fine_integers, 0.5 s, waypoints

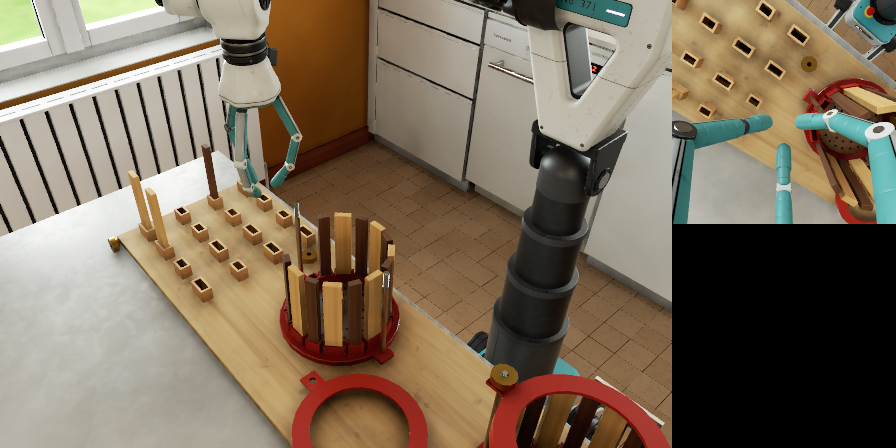R 524 -216 1109, -1 1 -100, -10 100 1, 26, tips 0 -20 199, 17 10 199, -17 10 199. Base. Camera 906 454 1635, -48 -61 -62, -78 63 -2
52379,-21578,110890,1491,-31302,-108,2647,0,-1983,19937,1698,971,19906,-1700,959,19945,0,0,0

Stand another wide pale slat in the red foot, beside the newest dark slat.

59928,-33137,110276,15728,-27152,-10,2582,0,-1998,19951,1653,980,19910,-1715,955,19939,1,69,0
